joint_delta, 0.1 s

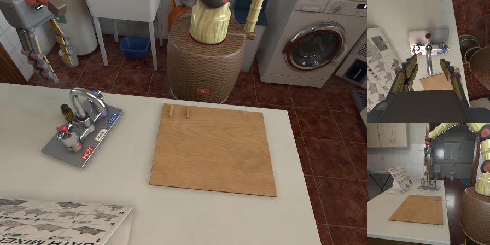R joints 41 14 24 71 0 70 68, 511 -415 304, 1 0 -100, -95 33 -1, 64. Torso joints 205. Camera 952 -96 686, -60 1 -80, -5 100 5

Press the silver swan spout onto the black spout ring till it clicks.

R500503489488500523500506
